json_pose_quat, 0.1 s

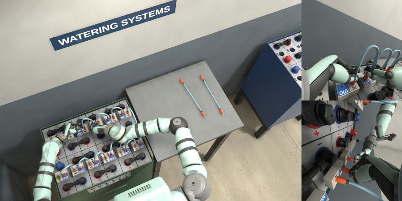R 632 16 923, 82 -9 -57, 18 98 10, 0, tips 10 46 100, 12 60 107, 6 39 52. L 642 89 929, -17 -85 -49, -98 20 -1, 0, tips 11 -33 105, 13 -49 107, 5 -39 52. Base. Camera -9 59 2394, 38 -22 -90, -47 -88 2
{"right": {"position": [0.632, 0.016, 0.923], "rotation": [0.463, 0.105, 0.880, 0.004], "gripper": 0.000, "thumb": [0.010, 0.046, 0.100], "index": [0.012, 0.060, 0.107], "middle": [0.006, 0.039, 0.052]}, "left": {"position": [0.642, 0.089, 0.929], "rotation": [0.390, 0.544, -0.670, 0.321], "gripper": 0.000, "thumb": [0.011, -0.033, 0.105], "index": [0.013, -0.049, 0.107], "middle": [0.005, -0.039, 0.052]}, "base": [0.000, 0.000, 0.000]}

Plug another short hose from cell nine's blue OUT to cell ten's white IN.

{"right": {"position": [0.633, 0.016, 0.923], "rotation": [0.464, 0.092, 0.881, 0.013], "thumb": [0.015, 0.054, 0.093], "index": [0.019, 0.024, 0.091], "middle": [0.005, 0.038, 0.055]}, "left": {"position": [0.642, 0.088, 0.928], "rotation": [0.389, 0.544, -0.671, 0.321], "thumb": [0.021, -0.078, 0.072], "index": [0.025, -0.003, 0.070], "middle": [0.005, -0.038, 0.053]}}
